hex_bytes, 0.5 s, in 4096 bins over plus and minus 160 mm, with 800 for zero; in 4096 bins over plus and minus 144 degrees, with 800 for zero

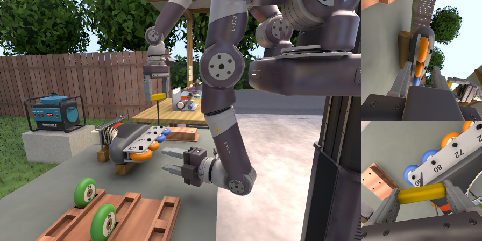R -96 103 793, -1 100 -1, -62 -1 -78, 84. L -48 263 552, -85 0 52, 0 -100 0, 42. Base. Camera 353, -1 25 97, 100 2 0

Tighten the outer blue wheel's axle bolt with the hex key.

7A87418348008027113757FC8008038008008008D6800800800
